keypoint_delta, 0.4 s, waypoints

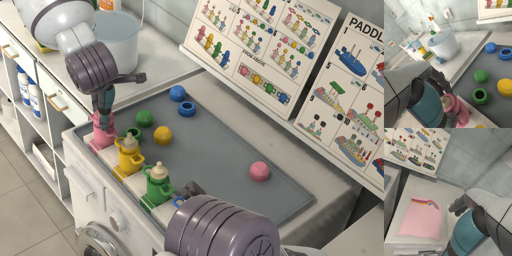R 160 608 326, 0 100 0, 97 -1 26, 119, tips 21 -14 152, 30 130 154, 6 130 154. L -168 795 934, 0 100 0, 24 0 -97, 41, tips 21 -28 153, 34 -89 154, 9 -89 154. Camera 912, 4 66 75, 100 -6 0

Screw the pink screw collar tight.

R501500501499500500499502500i500500500m500500500 L498500501459502523544500480t502476494i498513497m500511497
